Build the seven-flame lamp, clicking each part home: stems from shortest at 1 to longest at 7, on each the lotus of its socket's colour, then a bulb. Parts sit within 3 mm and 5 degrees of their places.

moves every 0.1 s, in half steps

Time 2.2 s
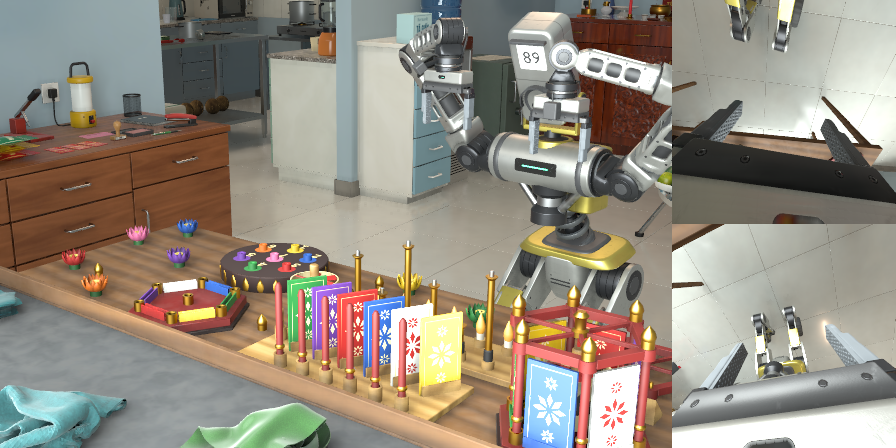C517 R566596775500600500429500570110e555563843 L622606729500600500571500430110e689572715

hold
B501500497
B504500490
B508500479
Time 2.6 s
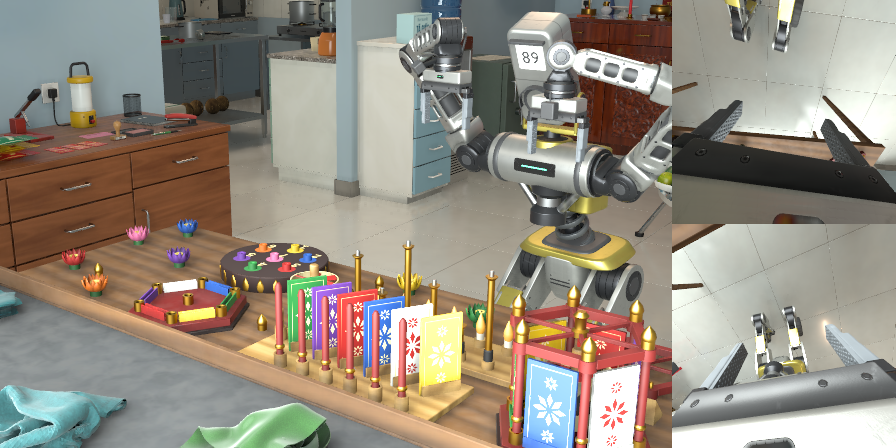C517 R565596776500600500430500572110e555563844 L619606729500600500570500428110e687572714

B513500469
B517499459
L498500499 B521499450
R497500501 L497500501 B524499442
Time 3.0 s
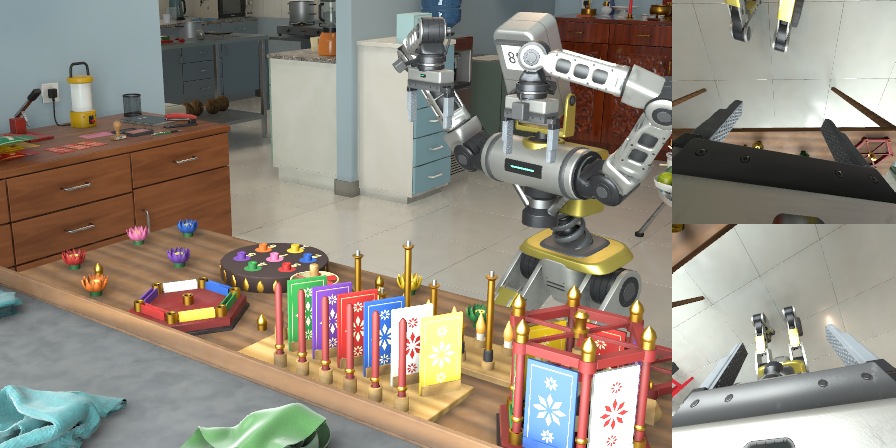C517 R555596781500600500440500580110e554563849 L603606728500600500560500420110e670572704

R499500502 B526499435
B528498429
B530497425
B532497422
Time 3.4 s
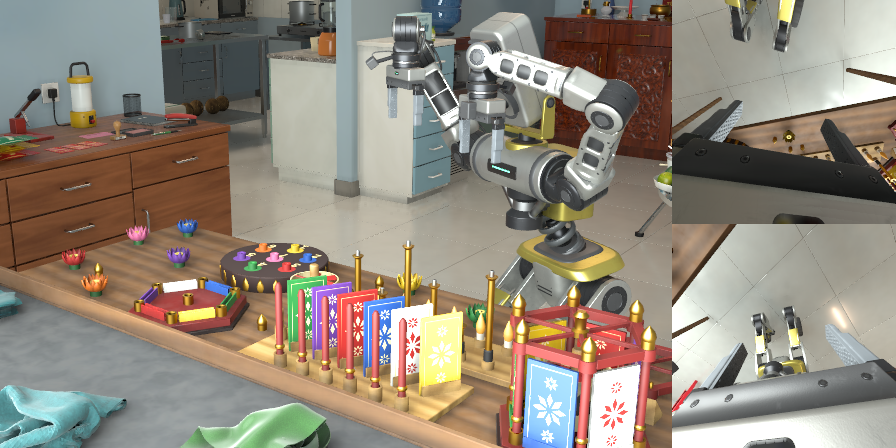C517 R541596794500600500459500591110e554563860 L576606731500600500541500409110e638572694

B532498420
B532498420
L500500500 B532498421
R499500502 B531498423
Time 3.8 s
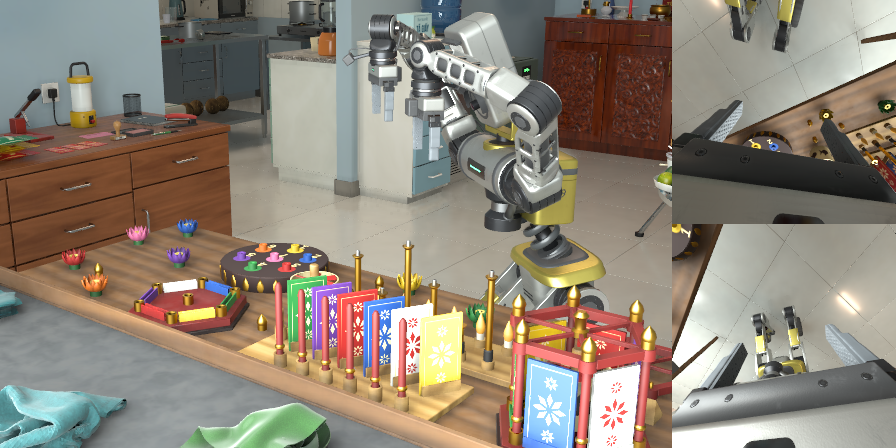C517 R528596810500600500482500598110e557563871 L547606740500600500518500402110e599572690

B529498427
B527498432
B525498438
B522499446
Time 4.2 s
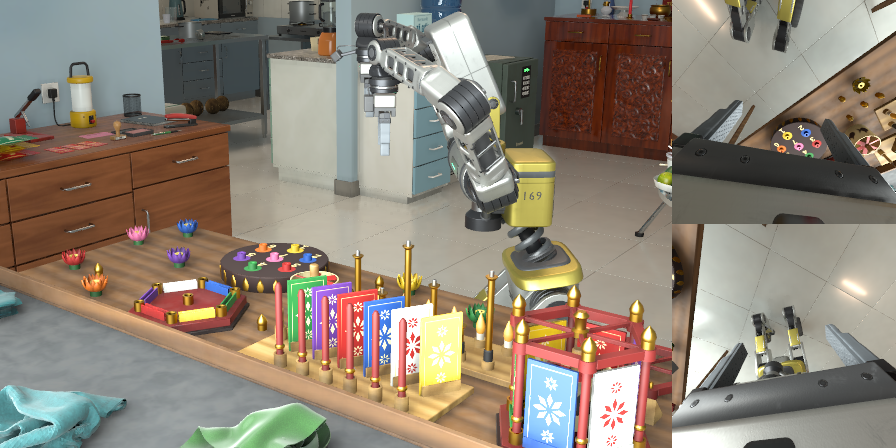C517 R521596826500600500502500600110e562563880 L526606754500600500498500400110e565572694

R501500498 B518499455
B514499464
B510500474
B507500484
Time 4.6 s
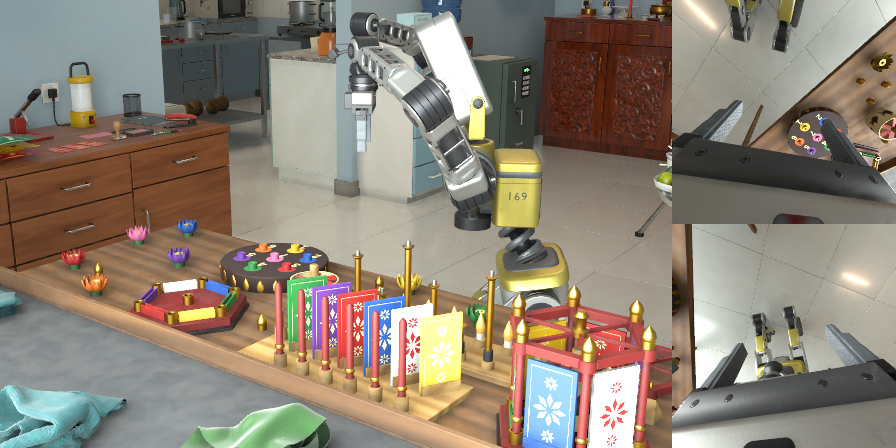C517 R519596834500600500512500599110e565563884 L517606762500600500488500401110e547572699

R499500497 L501500496
B503500505
B505500516
L500500500 B510500526
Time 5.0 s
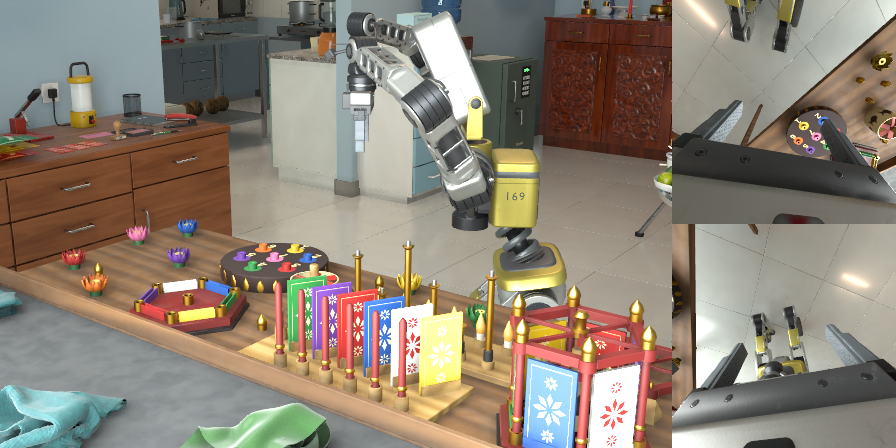C517 R516596832500600500509500600110e563563884 L516606760500600500491500400110e547572699

L500500500 B514501535
B518501544
R499500497 B521501553
B524501560
